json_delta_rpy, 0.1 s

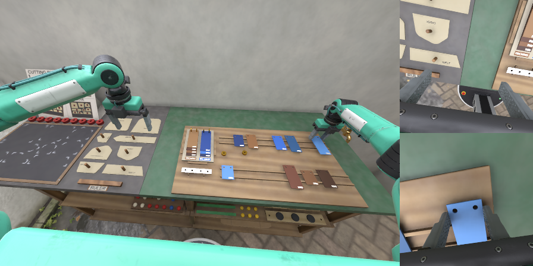R 715 -607 851, 0 0 -100, 0 -100 0, 53. L 509 285 1073, 0 0 -100, 0 -100 0, 110. Base. Camera 136 5 1449, 69 5 -72, 7 -100 0

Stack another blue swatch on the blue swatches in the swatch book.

{"right": {"position": {"x": 0.0, "y": 0.1, "z": 5.0}, "grip": 0.38}}
